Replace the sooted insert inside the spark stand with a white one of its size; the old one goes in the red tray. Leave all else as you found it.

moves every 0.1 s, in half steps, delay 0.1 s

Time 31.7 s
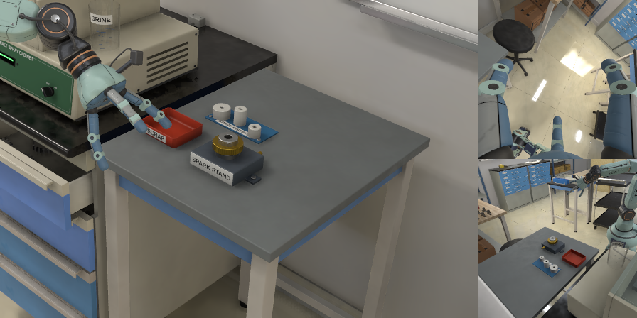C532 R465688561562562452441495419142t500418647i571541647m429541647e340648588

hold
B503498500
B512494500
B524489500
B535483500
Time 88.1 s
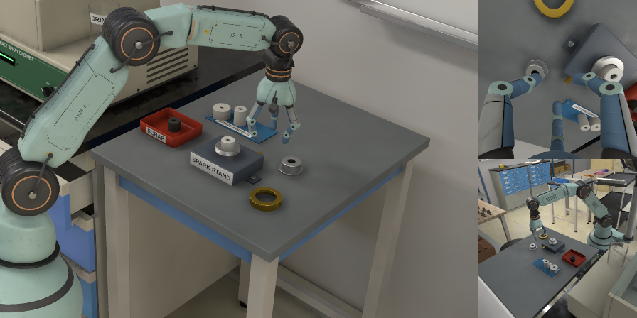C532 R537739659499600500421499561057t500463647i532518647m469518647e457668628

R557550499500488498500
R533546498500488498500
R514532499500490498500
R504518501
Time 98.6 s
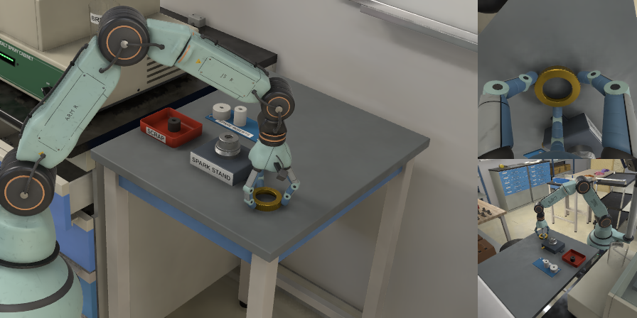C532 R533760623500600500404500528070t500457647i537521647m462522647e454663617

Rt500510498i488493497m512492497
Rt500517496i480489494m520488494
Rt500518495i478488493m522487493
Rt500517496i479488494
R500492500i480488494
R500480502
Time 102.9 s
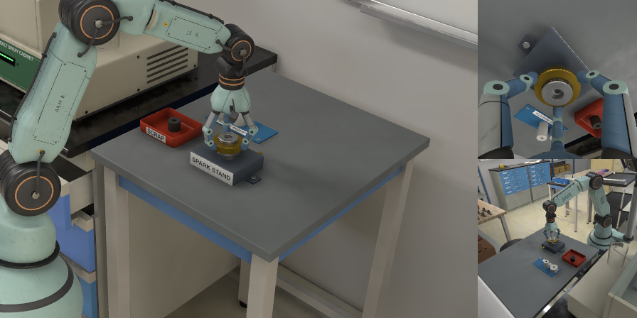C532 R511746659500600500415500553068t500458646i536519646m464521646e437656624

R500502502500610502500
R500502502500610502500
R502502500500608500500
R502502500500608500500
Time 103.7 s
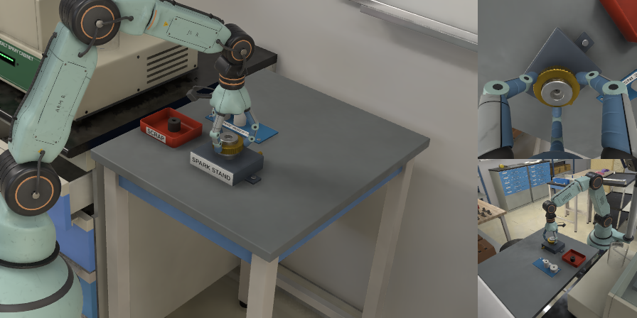C532 R511746660500600500561500579068t500458646i535520646m463520646e437656624

R500502500500610500500
R500502500500610500500
R500502500500610500500
R500502500500610500500
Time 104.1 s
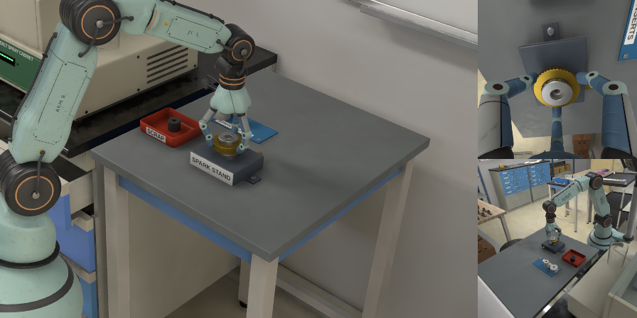C532 R511746660500600500600500509068t500458646i535520646m463520646e437656624

R500502500500608500500t500518496i481488494
R500502500500610500500
R500502500500610500500
R500502500500610500500
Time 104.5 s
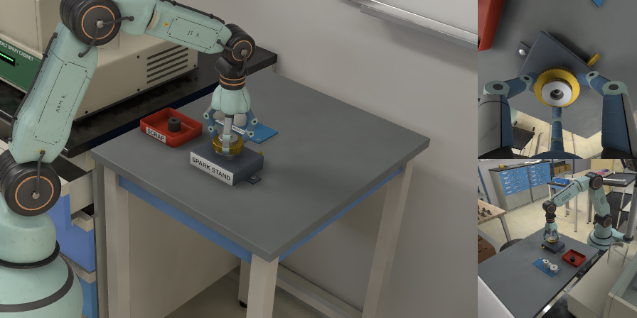C532 R511746660500600500581500441068t500458646i535520646m463521646e437656624

R500502500500608500500
R500502500500610500500
R500502500500610500500
R500502500500608500500
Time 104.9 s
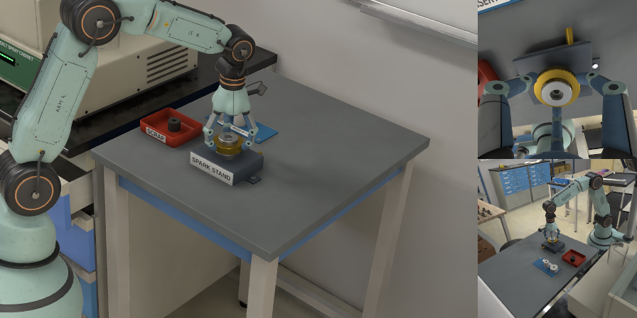C532 R511746659500600500499500400068t500458646i535520646m463521646e437656624

R500502502500604500500
R500502502500588500500i482487494m520487494
R500502502500566500500
R500502502500534500500
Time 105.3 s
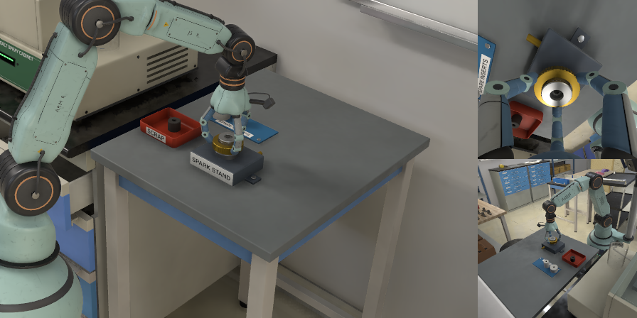C532 R511746659500600500431500428068t500458646i536520646m463521646e437656624

R500502502500512500500
hold
hold
R502502500500498500500t500513497i485491496m514489496
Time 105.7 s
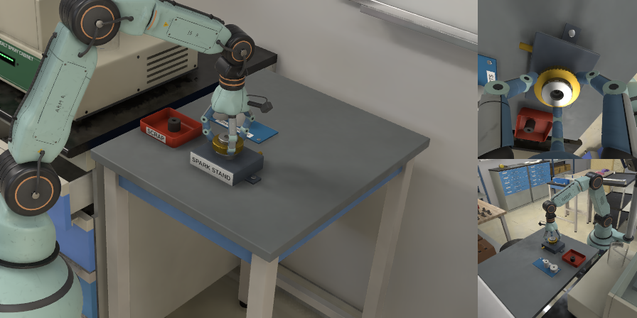C532 R511746659500600500420500440068t500458646i536520646m463521646e437656624

Rt500505499i495497499m505496499
R500502502500498500500t500499500i501500500m499500500
R500504502500492500500t500497500i503501500m498501500
R500502500500472500500t500495500i504502500m496502500
R500502500500446500500t500493500i506503500m494503500
R500500500500418500500t500495500i505503500m496502500
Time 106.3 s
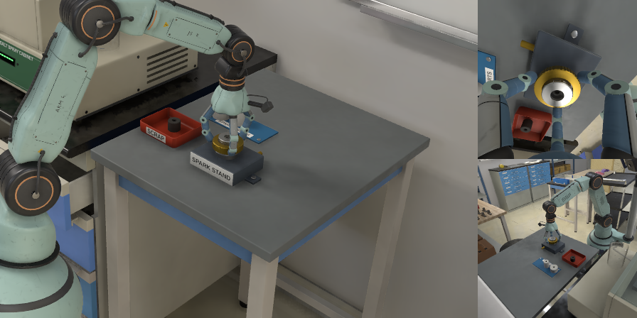C532 R511746659500600500426500433074t500455646i539521646m461523646e437656624

R500500500500400500500t500498500i502502500m498501500
R500500500500394500500
R500502500500392500500
R500502500500392500500
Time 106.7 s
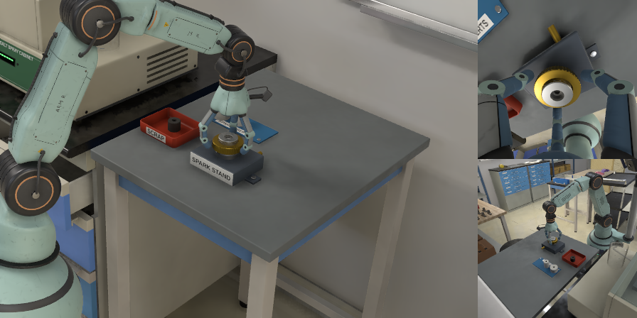C532 R511746659500600500487500401083t500450646i543524646m457525646e437656624

R500500500500390500500
R500500500500390500500
R500500500500390500500
R500500500500390500500
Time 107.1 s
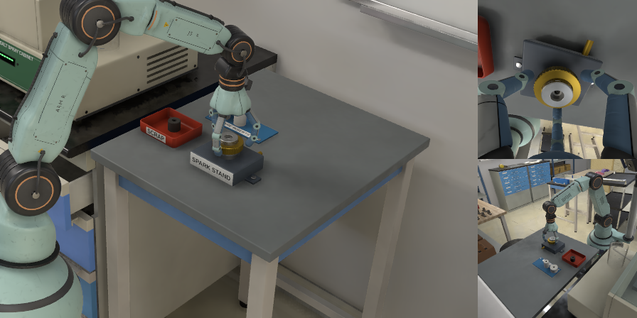C532 R511747659500600500564500423083t500450646i543524646m457525646e437656624

R500500500500390500500
R500500500500390500500
R500500500500390502500
R500500500500392502500
